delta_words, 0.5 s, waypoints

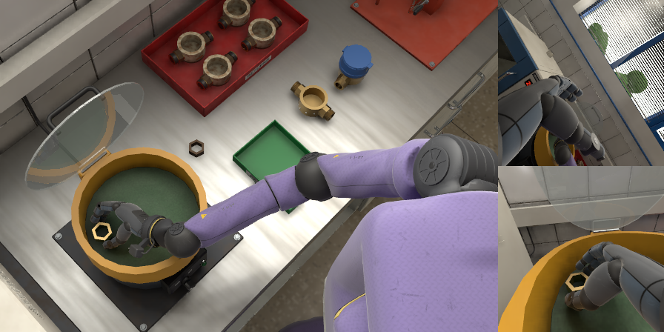R -233 1255 408, -70 68 -21, -39 -12 92, 43, tips 17 11 106, 26 69 107, 7 69 107. L -20 912 61, 1 -17 98, 100 -8 -3, 83, tips 17 11 104, 26 -92 107, 7 -92 107. Camera 1408, 5 91 41, 100 -6 0

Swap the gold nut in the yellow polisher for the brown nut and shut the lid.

R left 2 down 3 close 16t501516498i500490498m500494499 L right 0 tipaway 0
